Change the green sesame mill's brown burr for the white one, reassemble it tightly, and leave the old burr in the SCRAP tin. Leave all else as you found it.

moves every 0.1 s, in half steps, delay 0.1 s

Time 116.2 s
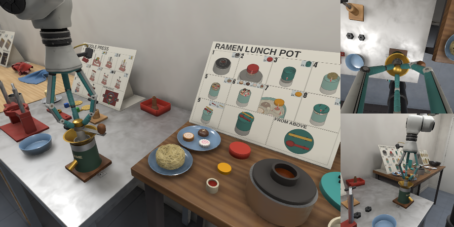C528 R435568368499600500554500416023t500483700i515509700m483509699e509450340

R498498499499596498500t500514495i480489492m518490493
R498498499500616500500t500516494i477488490m521488491
R498498499500620500500t500518493i475487489m522487490
R498498499500622500500i474487488m523487490
R498498499499622498500t500518493i474486488m524487490
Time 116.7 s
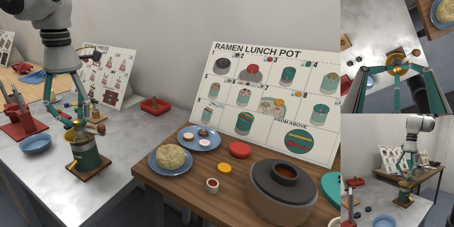C528 R435569368500600500491500400019t500484698i514507699m486508699e512456338

R498496499499624498500t500519493i473486488
R496496499500622500500i473485488m525486489e509536487
R496496499502622499500i472485487m526486489
R496496499502622499500t500520493i471484487
R496496499500622500500
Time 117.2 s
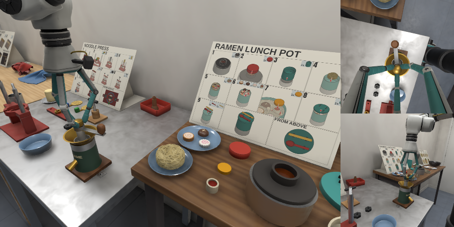C528 R435569368500600500415500447019t500485698i514507699m486508699e515465336

R496496499500622500500e508534485
R496496501500622500500t500522491i469484485m528484487
R496496499499624498500t500523491i467483484m529484486
R496496501500624500500
R496496501500622500500t500525490i466482483m531483485
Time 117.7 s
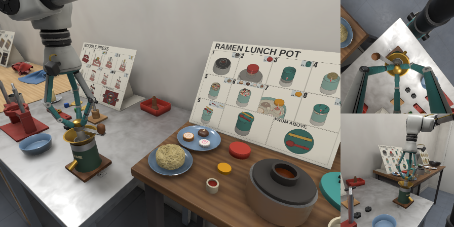C528 R435569368500600500407500536018t500485698i514507699m486507699e516473333

R496496501500622500500e507536481
R496496501499610498500
R496496501499586498500
R496496501500564500500
R496496501500552500500
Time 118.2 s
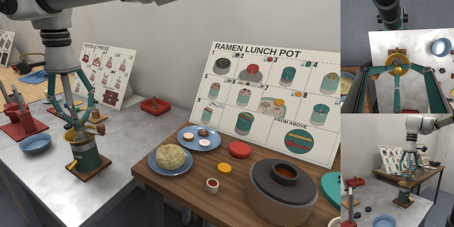C528 R435569368500600500466500594018t500485698i514507699m486507698e516482330

R496496501500550500500
R496496501499550498500
R496496501500550500500
R496496501500548500500e504510491
R496496501500548500500
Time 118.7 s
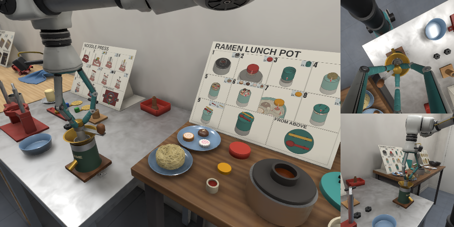C528 R435569368500600499505501600018t500485698i515506699m487508698e516486328

R496496501500548500500i464485483m528480486
R494496502502550499500
R494496502502550499500t501524490i462488483m525478486
R496496501499544498500t501525490i462489483m526476485
R498496501500532500500t501524490i462491483m525474485
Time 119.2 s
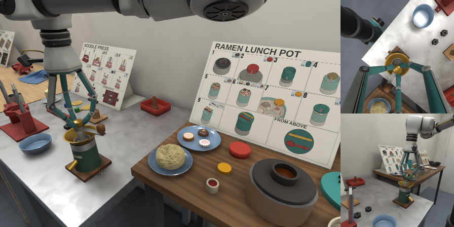C528 R435569368500600500541500591018t500485698i515503699m489511699e516489327

R496496501500522500500t501524491i461493483m523472485
R498496501500518500500t501524491i461495483m523471485
R498496501500518500500t501524491i460495484m523470485
R498496501500518500500t501524490i460496483m522469484
R498496501500518500500t501524490i460497483m522468484
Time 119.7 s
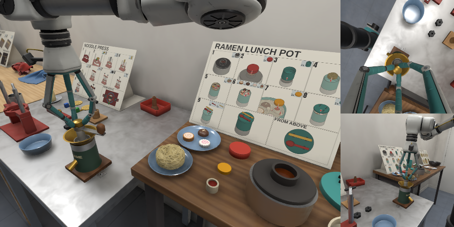C528 R435569368500600500558500582018t500485698i515502698m489512698e516492326

R498496501500516500500t501524490i459498483m522467484
R498496501499516498500t501524491i459499483m521467484
R498496501499518498500t501524491m521466484e505498497
R498496501500518500500t502524491i458500483m521466484
R500496500500518500500t502524491m521465484
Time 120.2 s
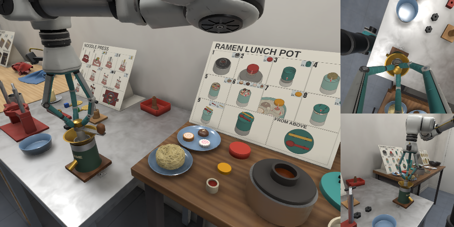C528 R435569368500600500567500574017t500485698i514502698m488511699e516493326

R499496498500518500500t502524490i459500483
R498498499500500500500t502524491i458501483
Rt502524491
Rt502524491i457502483m523466483
Rt502524491
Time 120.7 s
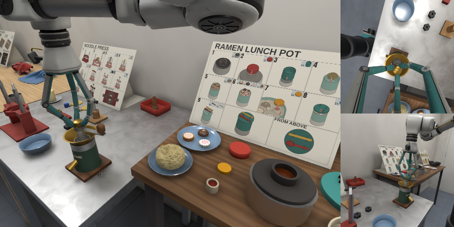C528 R435569368500600500571500571017t500485698i514503699m486509699e516493326

Rt502524491
Rt502521492i462496484m526473484
Rt501510497i482500495m512488495
R500498500500500500500t500499500i500501500m500500501
Ri500501500m499500500
R498498501500502500500t500499500i501502500m498500500
Rt500499500m498500500
Rt500497500i502503500m496501500
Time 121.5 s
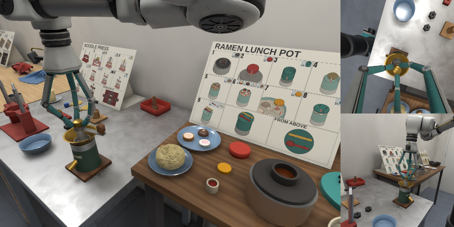C528 R435569368500600500570500571023t500482698i517504699m484510699e516493326

R498490499t500492500i507508500m495503500
R497478497t500492501i506507500m495503500
R497468497501498502500t500497501
R498464499499494504500t500499501i502502500m498501500
R501462496499488511500t500494500i506505500m494504500
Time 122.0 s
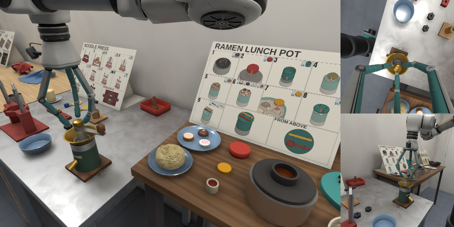C528 R435565368499600500570500571039t500474699i523512699m478513700e516492326

R502460491498482515500t500488500i510507500m489506500
R503460487500476523500t500484500i513508500m486508500
R504458484501472527500t500483500i514508500m486508500
R504456484502470531500t500484500i515509500m485509500
R504458482504470530500t500484500i515509500m485509500
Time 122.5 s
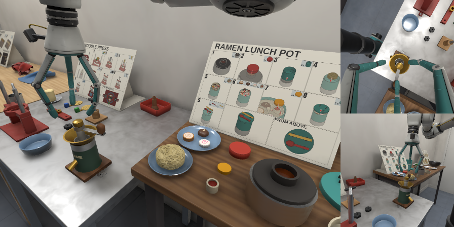C528 R435557365484599499557510582081t500452699i540523699m460523700e522487319

R504460484503472528500t500486500i513508500m487508500
R502464485505474526500t500491500
R503466487504478524500
R500470485503482520500
R499474488504486514500
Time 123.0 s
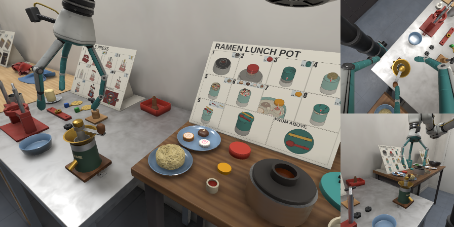C528 R435548362465594497537517591116t500436700i555532699m445532700e529485306

R497480490503490510500
R498488494502494506500
hold
hold
hold
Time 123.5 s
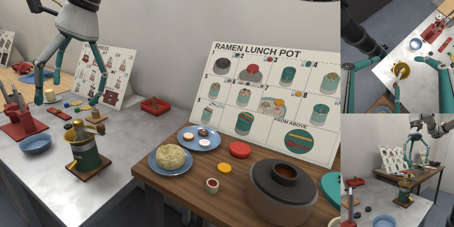C528 R435545360460591496530517594116t500436700i555532699m445532700e531484301

hold
hold
hold
hold
hold
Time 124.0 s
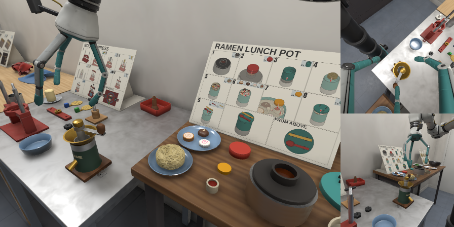C528 R435545360460591496530517594116t500436700i555532699m445532700e531484302

hold
hold
hold
hold
hold
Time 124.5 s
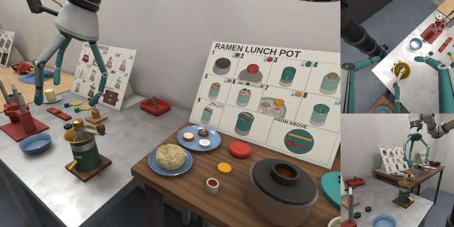C528 R435545360460591496530517594116t500436700i555532699m445532700e531484302

done
